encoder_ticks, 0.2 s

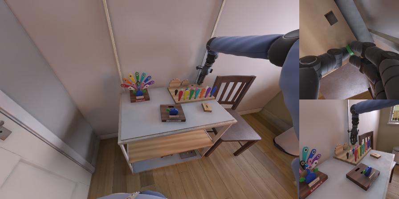R joints 106 23 -126 51 -70 29 135, 1045 -349 817, 8 3 -100, 96 -27 7, 0, tips 0 -11 177, 15 10 179, -15 11 178. Torso joints 512. Base. Camera 141 8 1335, 74 12 -66, 15 -99 0
3255,2313,612,2633,1256,2378,3590,0,0,-11,177,15,10,179,-15,11,178,512,0,0,2048

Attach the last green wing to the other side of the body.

3255,2313,611,2632,1255,2379,3589,0,0,-9,176,15,8,178,-15,8,178,512,0,0,2048
